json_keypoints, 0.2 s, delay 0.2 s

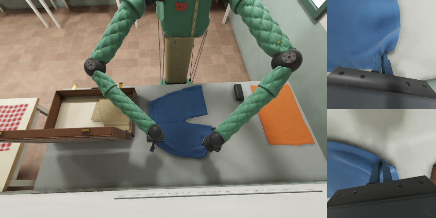R 837 -219 840, 2 0 -100, 2 -100 0, 9. L 892 127 852, 3 0 -100, 47 88 2, 5. Base. Camera 1096 -155 1894, -44 -1 -90, 2 100 -2
{"right": {"points": [834.3, -219.4, 959.8, 837.1, -204.4, 839.9, 837.5, -233.8, 839.9]}, "left": {"points": [888.3, 126.7, 972.1, 898.1, 138.2, 852.4, 886.4, 116.1, 851.9]}, "base": [0.0, 0.0, 0.000]}

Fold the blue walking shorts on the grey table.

{"right": {"points": [804.7, -221.7, 987.8, 811.4, -208.4, 868.1, 811.8, -233.0, 867.9]}, "left": {"points": [847.6, 124.9, 1011.8, 859.6, 134.1, 892.3, 850.8, 116.2, 891.7]}}
